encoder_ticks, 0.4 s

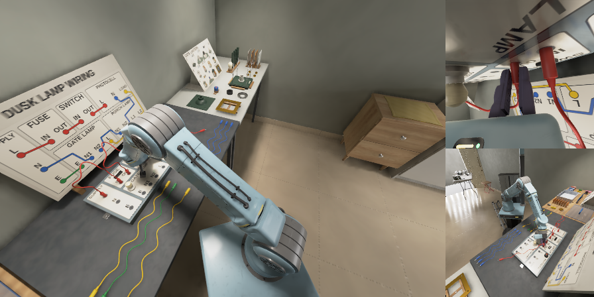R joints -44 52 0 90 -92 21 104, 591 431 51, 63 17 -76, -27 96 0, 12. Torso joints 494. Base. Camera 13 164 678, 63 -17 -76, -26 -97 0
1547,2636,2049,3076,996,2289,3233,12,494,0,0,2048

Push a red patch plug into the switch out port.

1542,2636,2045,3079,984,2287,3251,26,494,0,0,2048
